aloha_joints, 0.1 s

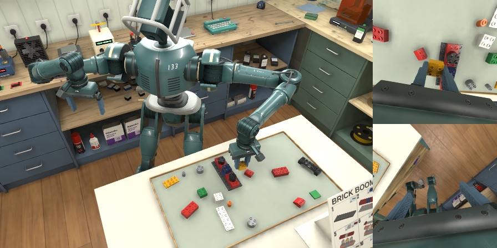R joints 98 57 -64 120 -68 115 -111, 345 -234 286, 0 0 -100, 0 -100 0, 110. L joints 108 85 -115 120 -93 83 61, 354 384 85, 1 0 -100, 44 -90 0, 31. Torso joints 379. Base. Camera 1065 306 958, -71 -15 -68, -18 98 -2
[1.877, 1.480, -2.000, 2.088, -1.615, 1.447, 1.056, 0.28, 1.713, 0.988, -1.121, 2.093, -1.191, 2.012, -1.933, 1.00, 0.379, 0.000, 0.000, 0.000]

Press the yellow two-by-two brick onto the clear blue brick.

[1.913, 1.397, -2.056, 2.147, -1.600, 1.415, 1.268, 0.20, 1.711, 0.989, -1.122, 2.095, -1.193, 2.010, -1.932, 1.00, 0.380, 0.000, 0.000, 0.000]
